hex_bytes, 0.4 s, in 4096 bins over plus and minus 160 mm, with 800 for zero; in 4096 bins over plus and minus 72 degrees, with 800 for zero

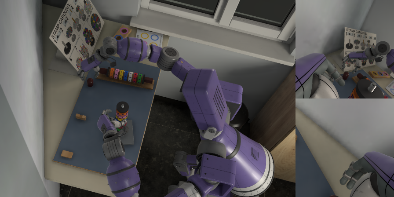R -126 1457 1023, 0 100 0, -96 0 -30, 47, tips 15 16 124, 24 78 125, 7 78 125, -10 40 66. L 17 1294 714, 45 58 68, 84 0 -55, 41, tips 15 -8 124, 14 -84 125, 6 -44 74, -10 -40 66. Base. Camera 1539, 10 84 53, 99 -12 0

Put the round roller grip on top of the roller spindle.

80080080080080080083F80080080080080080080080080080080080070B91A5EB8476F47B39C08077E7800801808800800800800800800800800800800
